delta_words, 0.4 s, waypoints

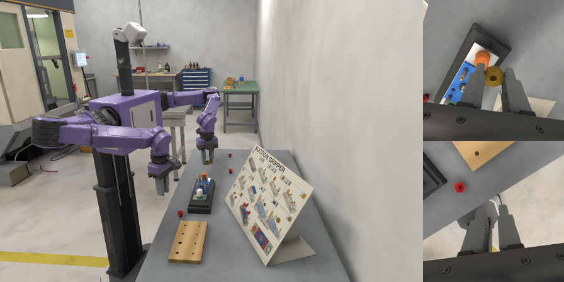R -197 527 917, 0 100 0, -47 0 -88, 18. L -30 540 1215, 0 100 1, 96 0 29, 27. Base. Camera 689, -1 34 94, 100 2 0

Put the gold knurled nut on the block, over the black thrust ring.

R right 0 tipaway 0 L left 23 down 20 near 89 tipnear 1 ccw 6 close 12 B500500500
